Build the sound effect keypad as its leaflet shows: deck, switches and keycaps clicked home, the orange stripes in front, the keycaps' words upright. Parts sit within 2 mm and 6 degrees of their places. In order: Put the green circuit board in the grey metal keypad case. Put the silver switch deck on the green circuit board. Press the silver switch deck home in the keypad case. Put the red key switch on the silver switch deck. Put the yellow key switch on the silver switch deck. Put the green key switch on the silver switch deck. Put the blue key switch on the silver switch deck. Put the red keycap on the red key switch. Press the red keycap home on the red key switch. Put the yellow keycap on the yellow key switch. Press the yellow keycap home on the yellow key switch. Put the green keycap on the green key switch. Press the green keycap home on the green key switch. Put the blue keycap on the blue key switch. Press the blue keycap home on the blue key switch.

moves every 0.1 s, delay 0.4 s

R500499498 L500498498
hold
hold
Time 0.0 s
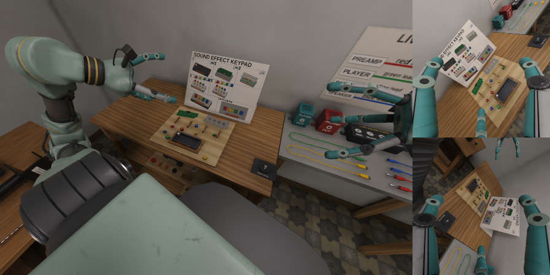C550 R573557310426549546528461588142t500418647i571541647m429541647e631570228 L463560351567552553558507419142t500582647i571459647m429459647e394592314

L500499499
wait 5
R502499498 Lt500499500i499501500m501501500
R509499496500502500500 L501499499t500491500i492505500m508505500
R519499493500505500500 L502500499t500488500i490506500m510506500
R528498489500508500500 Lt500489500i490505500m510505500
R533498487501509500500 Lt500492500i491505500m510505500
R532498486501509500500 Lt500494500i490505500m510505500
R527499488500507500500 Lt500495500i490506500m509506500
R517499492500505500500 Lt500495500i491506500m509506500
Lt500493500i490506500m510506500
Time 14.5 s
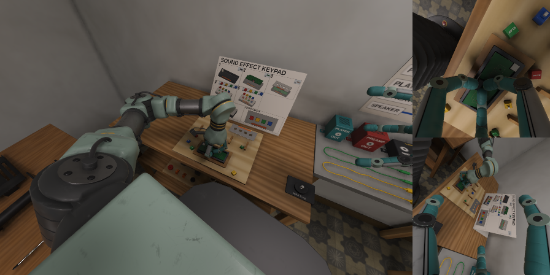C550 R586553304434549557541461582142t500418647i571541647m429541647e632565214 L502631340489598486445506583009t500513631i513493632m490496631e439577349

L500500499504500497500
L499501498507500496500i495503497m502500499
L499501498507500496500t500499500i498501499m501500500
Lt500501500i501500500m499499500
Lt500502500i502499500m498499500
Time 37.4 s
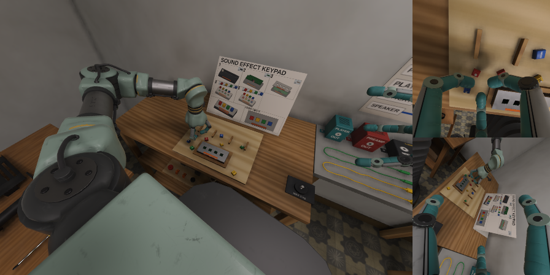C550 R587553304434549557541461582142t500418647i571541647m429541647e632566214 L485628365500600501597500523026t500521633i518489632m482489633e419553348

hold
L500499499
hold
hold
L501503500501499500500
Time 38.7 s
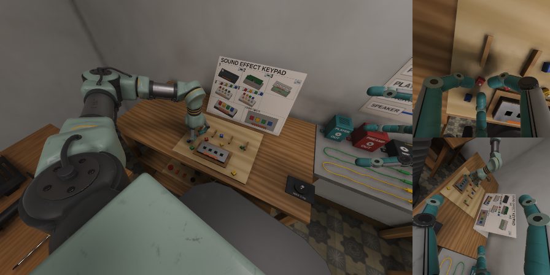C550 R587553304434549557541461582142t500418647i571541647m429541647e632566214 L484633368499600501595500531026t500521633i518489632m482489633e419555347

Lt500495500i496502501m505503500
hold
Lt500495500i496503500m505503500
Lt500496500i495503500m505503500
Lt500496500i495503500m505503500
Lt500501500i498501500m502501500
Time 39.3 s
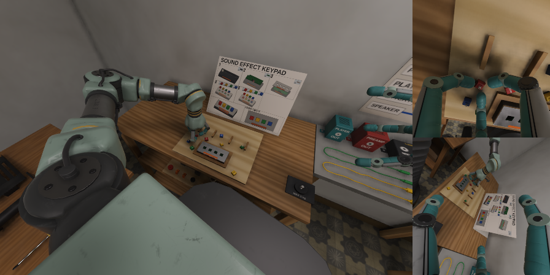C550 R587553304434549557541461582142t500418647i571541647m429541647e632566214 L484634368499600501595500532024t500520633i518490633m483490633e419556347

Lt500498498i496502497m504502497
Lt500496496i494503494m506503494
L499498499
L500495499t500495497i493504495m507504495
L500490499i492505495
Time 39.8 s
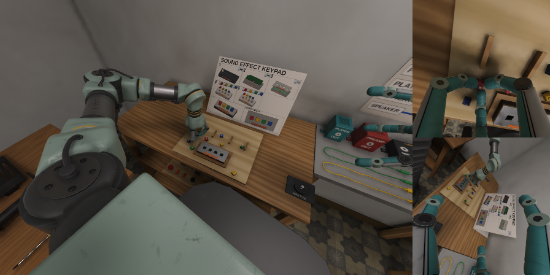C550 R587553304434549557541461582142t500418647i571541647m429541647e632566214 L484634368500600501595500532013t500515634i513492634m488493634e419556348

L500486499t500494496i491505494m508505494
L501484497500499499500
L503484492500497499500m509505494
L509485482500494500500
L516487470500490500500t500493496
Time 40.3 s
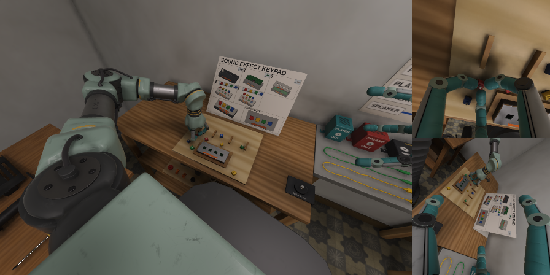C550 R587553304434549557541461582142t500418647i571541647m429541647e632566214 L484633367499600501595500532014t500515633i513492633m488493633e419556347

L521490460500487500500i491506493
L523495456500486499500
L520500460500487499500
L515504470499490500500
L508505482499494500500
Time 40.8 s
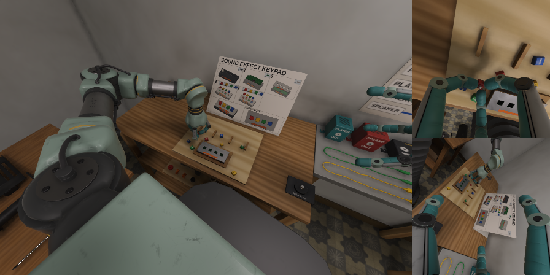C550 R587553304434549557541461582142t500418647i571541647m429541647e632566214 L487627362500600501593500538014t500515633i513492633m488493633e419554348

hold
hold
hold
L499500499
L499502499
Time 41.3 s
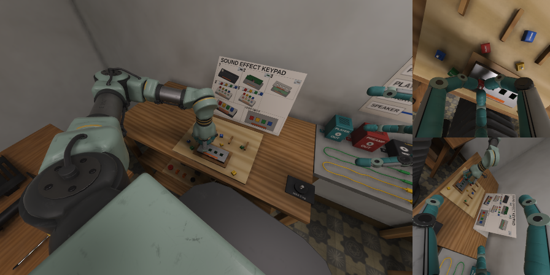C550 R587553304434549557541461582142t500418647i571541647m429541647e632566214 L495627347500600500584500554014t500515633i513493633m488493633e425557350

L499503499
L499503499
L499502500
L500502500
L500502499
L500503499
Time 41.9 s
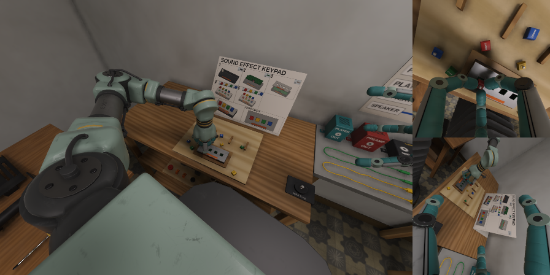C550 R587553304434549557541461582142t500418647i571541647m429541647e632566214 L495628347500600500584500554014t500515633i513493633m488493633e425558350

L499505499
L499507499t500493495m509506493
L499510499
L500512499
L500513499
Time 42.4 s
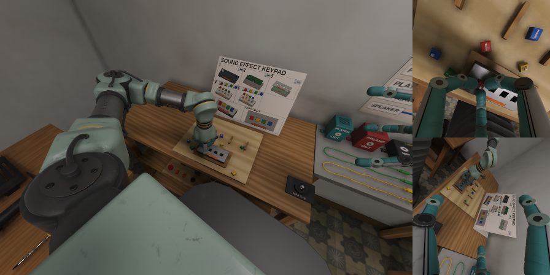C550 R587553304434549557541461582142t500418647i571541647m429541647e632566214 L495630347500600500584500554014t500515633i513492633m488493633e425558350

hold
L499507499
L499501499
L499497499
L499494499
